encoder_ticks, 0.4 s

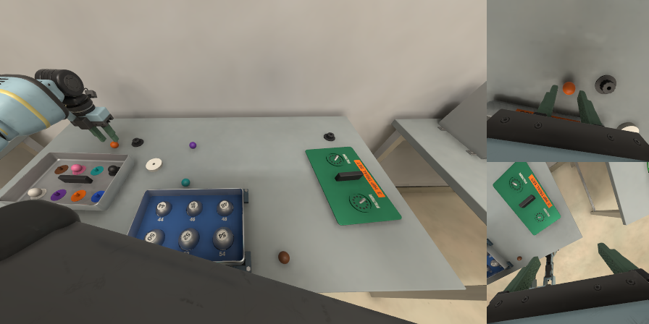R joints 14 121 35 104 -56 99 -150, 409 -402 1150, 0 0 -100, 0 -100 0, 110. L joints 97 67 -66 58 81 -90 3, 513 630 865, -1 0 -100, 24 -97 0, 39. Torso joints 391. Base. Camera 194 19 1289, 61 16 -78, 25 -97 0
2206,3420,2447,3229,1406,3173,338,110,3156,2808,1298,2709,2968,1021,2086,39,391,0,0,2048

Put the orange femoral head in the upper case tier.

2206,3420,2447,3229,1406,3173,338,110,3119,2802,1298,2709,2973,1058,2091,39,391,0,0,2048
